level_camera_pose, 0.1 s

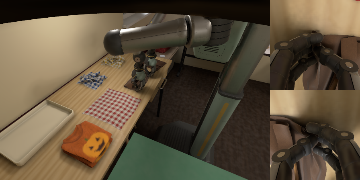R 113 648 975, -1 100 1, 89 2 -45, 0, tips 0 -5 144, 23 -4 143, 0 12 147, -23 2 145. L 24 648 805, -1 100 1, -89 -2 45, 0, tips 0 6 145, 23 3 143, 0 -11 147, -23 -1 145. Base. Camera 1446, 0 64 77, 100 -1 0
R528662494499600501589502455000t500500500i500500500m500500500r500500500 L506662451499600501411498545000t500500500i500500500m500500500r500500500 B500500500

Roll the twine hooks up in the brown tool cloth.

R529662494499600501589501455000t500524484i500493496m500484493r500488494 L507662450499600501411498545001t500474483i500506496m500517493r500510494
